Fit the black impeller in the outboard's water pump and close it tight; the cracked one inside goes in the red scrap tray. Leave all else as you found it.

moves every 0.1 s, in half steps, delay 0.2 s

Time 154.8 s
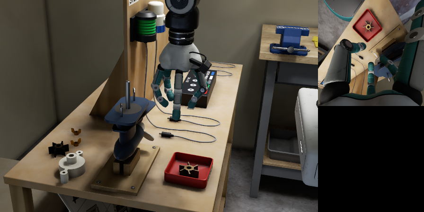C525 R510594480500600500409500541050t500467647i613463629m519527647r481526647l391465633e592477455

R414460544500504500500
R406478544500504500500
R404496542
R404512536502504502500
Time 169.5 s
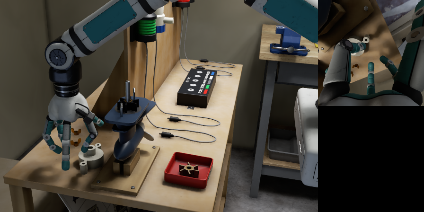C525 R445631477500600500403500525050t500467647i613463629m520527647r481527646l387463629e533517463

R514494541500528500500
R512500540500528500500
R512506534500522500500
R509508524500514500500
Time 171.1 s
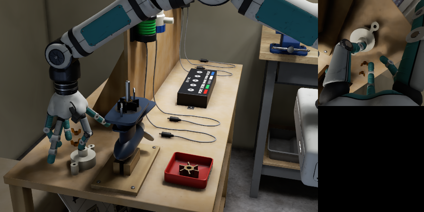C525 R441635488501600500414500551050t500467647i613463629m520527647r481527646l387463629e530525468

R506482500
R510482498
R520486491500496500500
R527492487500494500500
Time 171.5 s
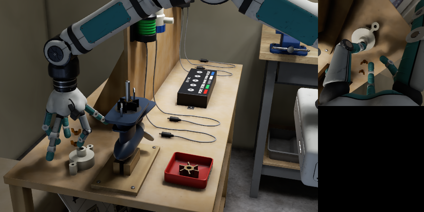C525 R442632487500600500414500551050t500467647i613463629m520527647r481527646l387463629e531523468

R529496485500494500500
R525496487500496500500
R520498491500496500500
R510498496
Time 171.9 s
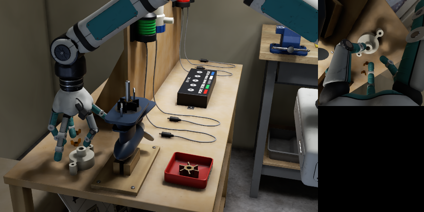C525 R447631484500600500412500548050t500467647i613463629m520527647r481527646l387463629e534517466

hold
hold
R504498502
hold
hold
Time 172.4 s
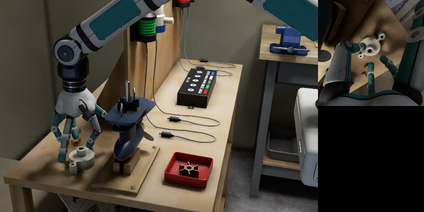C525 R449631483500600500411500546050t500467647i613463629m520527647r481527646l387463629e534516466

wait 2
R504510500t500504500m497497500r502497500
R506524500t500505500m497495500r502496500
R508530500t500505500m497495500r502496500
R508528500t500505500m497495500r503496500
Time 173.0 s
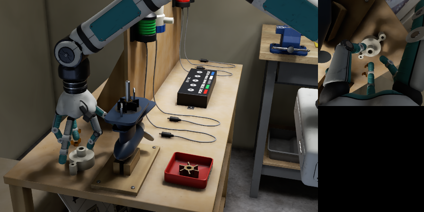C525 R449634483500600500411500547045t500470647i613463629m518525647r482525647l387463629e534517466

R506518502t500505500m496495500r503496500
R502508502t500505500m496495500r503496500
Rt500505500m496495500r503496500
Rt500505500m496495499r503496500
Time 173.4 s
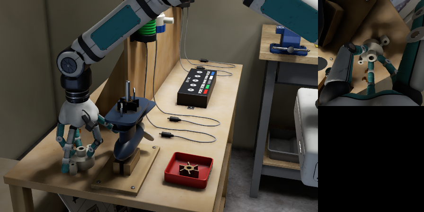C525 R450639483500600500411500547033t500476647i613463629m514519647r485521647l387463629e533519466

Rt500505500m496495499r503496500
Rt500505500m496495500r503496500
Rt500503500m500499500r503496500
Rt500502499m499498499r501498499
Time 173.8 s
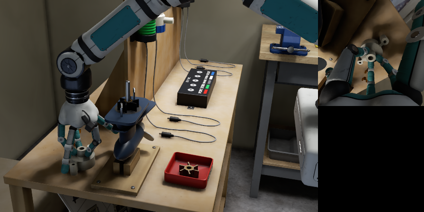C525 R450639483500600500411500547023t500481647i613463629m511515647r488517647l387463629e533519466

Rt500505496i497501502m497496496r503496497l502500501
Rt500508495i494502505m495494496r504495496l505502505
Rt500507496i494502505m496495497r503496497l506502505
Ri494502505l506502505
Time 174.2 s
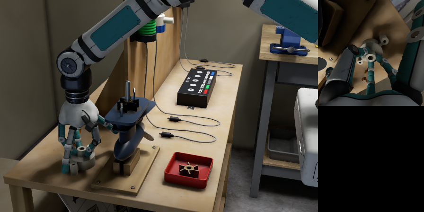C525 R450639483500600500411500547021t500482646i610464631m511514646r488516647l389464631e532519466

R502490502i494502505l508502506
R502478502i494502505l505501503
R504456500i494502504
R504432500i494502504
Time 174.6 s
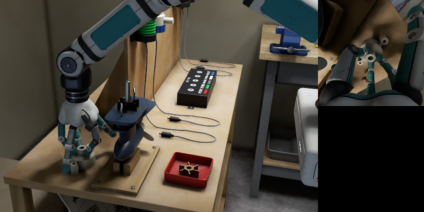C525 R450637483500600500411500547021t500482646i604466637m510514647r488516646l401467640e533518466

R506412500i493502504m496495497r503495497l497499498
R508402502498498500500t500508496i493502504r504494497
R510398502i493502504m495494496l497499498
R514398501500498500500i494502503
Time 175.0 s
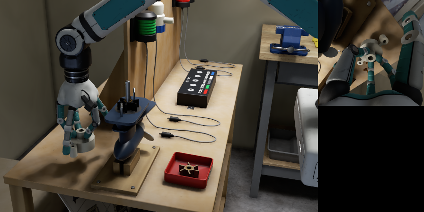C525 R450619483500600500411500546021t500482646i596469641m510514646r488516646l402468641e539509465

R518398499i495502503l499500499
R522400499500498500500
R528402499
R536404498500498500500
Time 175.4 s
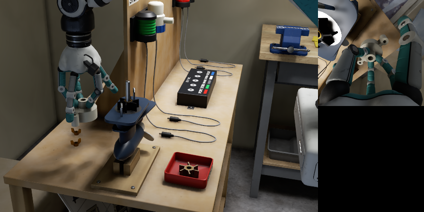C525 R454597483500600500411500545021t500482646i590471645m510514646r488516646l403468642e548499463

R544406498
R552412498500498498500
R566424497
R578440495500498500500
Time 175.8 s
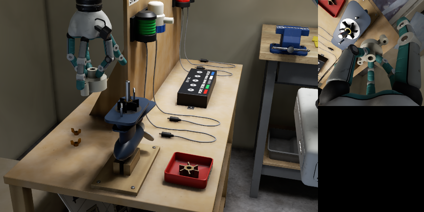C525 R463577482500600500410500543021t500482646i589471645m510514646r488516646l405469643e560490461

R580470494
R570498495
R546516498
R526522499498498498500
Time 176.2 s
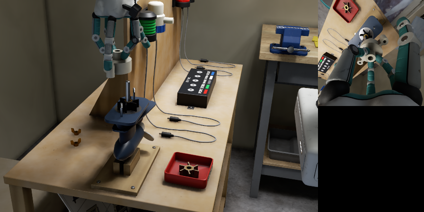C525 R479570480499600501409499542021t500482646i589471645m510514646r488516646l405469643e576482458

R512518501
R506510502
hold
hold
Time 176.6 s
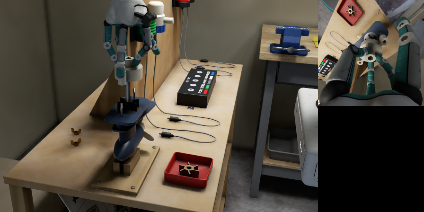C525 R482574480500600500409500542021t500482646i589471645m510514646r488516646l405469643e577481458

hold
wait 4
R500502500502502502500
R498508500504504502500
R500516502
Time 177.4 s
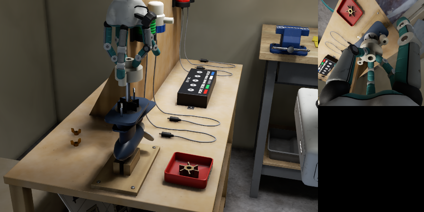C525 R482575480500600500409499542021t500482646i589471645m510514646r488516646l405469643e577481458

R502526502
R504536502
R504546502
R502550502
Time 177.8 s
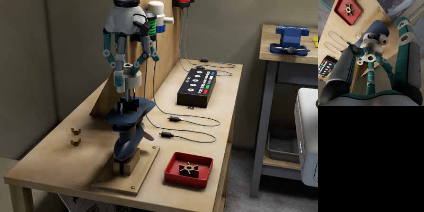C525 R482581480500600501410499543021t500482646i589471645m510514646r488516646l405469643e575482458

R502550502
R502542502
R504534500
R504522500500500502500
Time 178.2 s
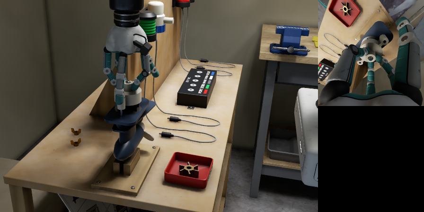C525 R481592480500600501410499543021t500482646i589471645m510514646r488516646l405469643e571484459

R502512502
hold
Rm496493496r505494496
hold
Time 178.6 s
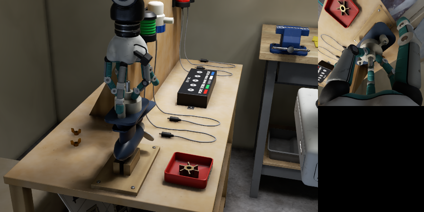C525 R481595480499600502410498543021t500482646i589471645m510514646r488516646l405469643e570484459

hold
Rt500504498m498497498r502497498l498499499
Rt500501500m499500500r499500500l499500500
Rt500499500m500501500
Rr499501500
Rt500499500m501501500
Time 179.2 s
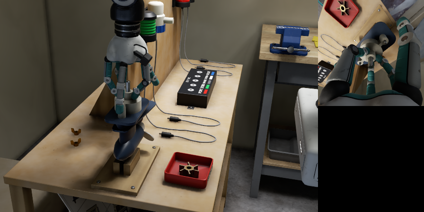C525 R481595480499600502410498543022t500482646i589471645m511515647r488517646l405469643e570484459

Rt500498500i502499499m501501500r499501500l498499499
Rt500494500i506498497m504505500r497504500l495498497
Rt500491500i513496492m505508500r495507500l490497493
Rt500489500i517494489m507510500r494509500l488496491
Rt500491500i516495489m506508500l491497493
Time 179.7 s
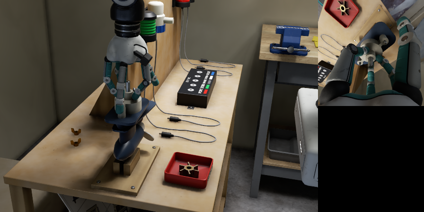C525 R481595480499600502410498543029t500477646i592470644m513517646r486519646l403468642e570484459

Ri511496492r497504500
Rt500498500i507498494l491497492
R504488500l491497492
R504470500
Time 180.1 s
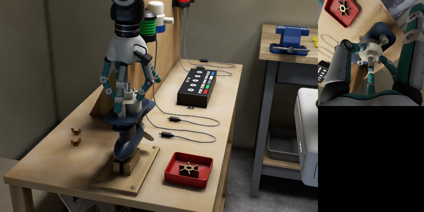C525 R481595480499600502410498543049t500467646i610464632m519526646r481526646l396466637e570484459

R502444502500502500500i502499498l493498494
R498420504500504500500i503499497l496499496
R490414510500506500500
R481426517498506500500i502499498
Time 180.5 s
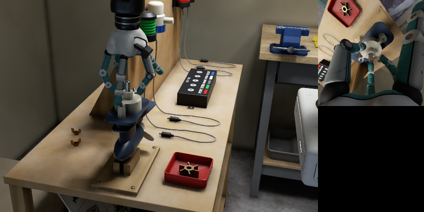C525 R481587480499600502410498544050t500467647i611464631m519527646r480527646l389464631e574482458

R467456525498506500500
R453494534500506500500
R446532538500508500500
R444560541500512500500
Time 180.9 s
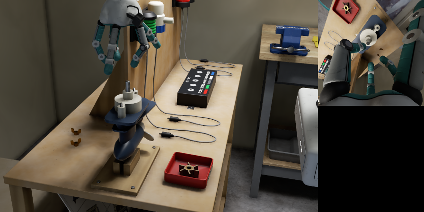C525 R475574484499600501412498548050t500467647i613463629m519527646r480527646l387464629e570484460

R448576538500512500500
R452582536500512500500
R455586534500514502500
R457588532500514502500
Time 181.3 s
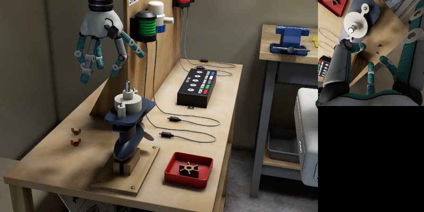C525 R463588493500600501417500555050t500467647i613463629m519527646r480527646l387463629e554495466

R459588530500514502500
R459588530500512502500
R461590528500512502500
R461592528500512502500
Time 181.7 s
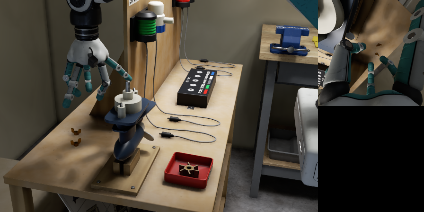C525 R453608499500600500423500564050t500467647i613463629m519527646r480527646l387463629e542508472

R465588526500508502500
R469584523500506500500
R475570519500506500500
R485550513500504502500
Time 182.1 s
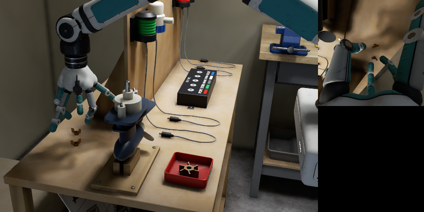C525 R444628505500600500428500569050t500467647i613463629m519527646r480527646l387463629e531526476

R492528506
R498516504500502502500
R500506502
hold
